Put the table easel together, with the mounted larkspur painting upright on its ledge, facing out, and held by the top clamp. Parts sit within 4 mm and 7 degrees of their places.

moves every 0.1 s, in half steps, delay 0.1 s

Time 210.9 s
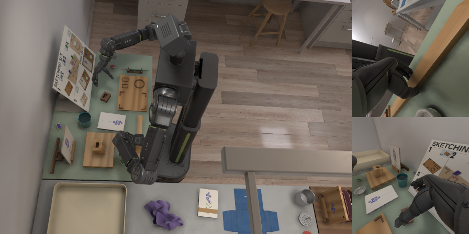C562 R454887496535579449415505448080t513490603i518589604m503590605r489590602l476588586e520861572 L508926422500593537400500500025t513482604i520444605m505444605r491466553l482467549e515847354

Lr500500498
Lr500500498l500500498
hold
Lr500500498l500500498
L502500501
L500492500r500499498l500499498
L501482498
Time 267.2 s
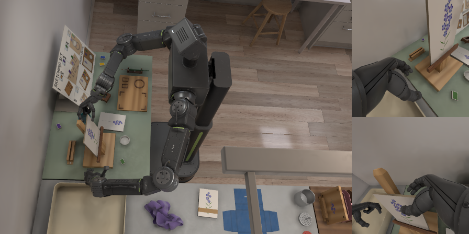C562 R443855422514551415403525500041t512513605i520566605m505566606r492534555l482533550e485842530 L460887365533586540593478471050t513491605i520429605m505427605r491466555l482467550e537818341

R493456577500494500500 L571500586526530489500
R494448590500490500500 L574498596527532487500t500501500
R499446601500486500500 L575498603527534487500
R504442609500482500500 L573500609526534489500
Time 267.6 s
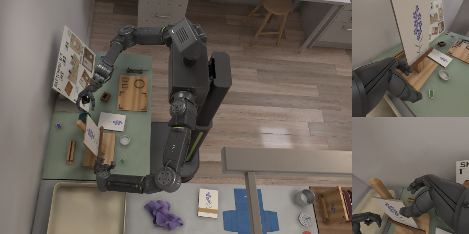C562 R442848434516551416403526497045t512510605i520568605m505568606r492534555l482533550e485837541 L472887379545577544585478452053t513494605i520428605m505427605r491466555l482467550e539818341

R510442616500480500500 L569500614525532491500e483514506
R513442619500478500500 L562500620523528492500
R517444619500478500500 L554500625520526493500
R516448610500480500500 L543502629515522495500
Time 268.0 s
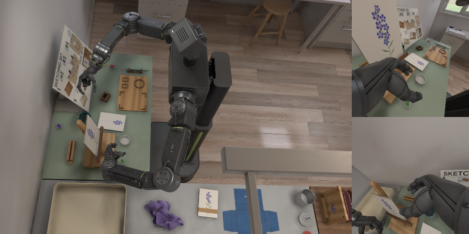C562 R443839454524551418404525487045t512510605i520568605m505568606r492534555l482533550e489829558 L484887398558568545573481434054t513494605i520428605m505427605r491466555l482467550e537820341

R517456597500482500500 L531504633511516500500
R513466574500486500500 L516508633507510503500
R510476551500488500500 L503512633504506506500
R506488528 L489516629501500509500
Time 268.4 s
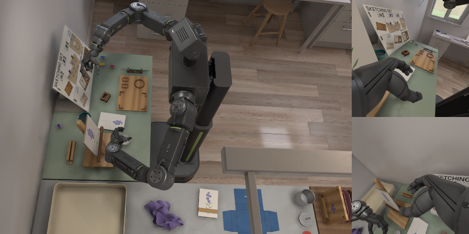C562 R446831471533551421406525478045t512510605i520568605m505568606r492534555l482533550e497825570 L490888421564564543565486425054t513494605i520428605m505427605r491466555l482467550e531827345

R503494514 L475520628497494512500e430542547
L462526623494486515500e425536554
L453530619491482518500
L442534613490480520500
